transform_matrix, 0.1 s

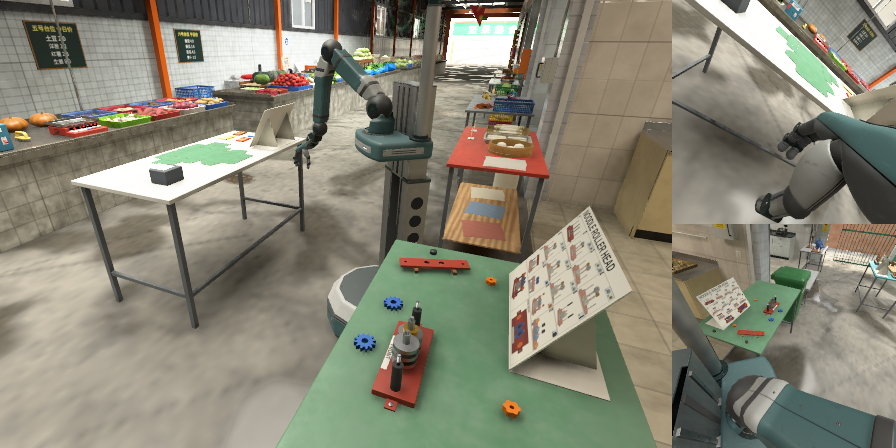R 341 -351 72, 0 1 -100, 59 -80 -1, 60, tips 15 9 124, 24 84 125, 6 84 125. Base. Camera 682 1543 652, -24 -87 -44, -96 27 1
matrix: 0.805 0.594 -0.003 0.341 0.594 -0.805 0.008 -0.351 0.002 -0.008 -1.000 0.072; gripper: 0.060; thumb: 0.015 0.009 0.124; index: 0.024 0.084 0.125; middle: 0.006 0.084 0.125
base: 0.000 0.000 0.000

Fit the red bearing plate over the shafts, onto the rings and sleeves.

matrix: 0.805 0.593 -0.003 0.341 0.593 -0.805 0.007 -0.351 0.002 -0.007 -1.000 0.072
base: -0.028 -0.001 0.098
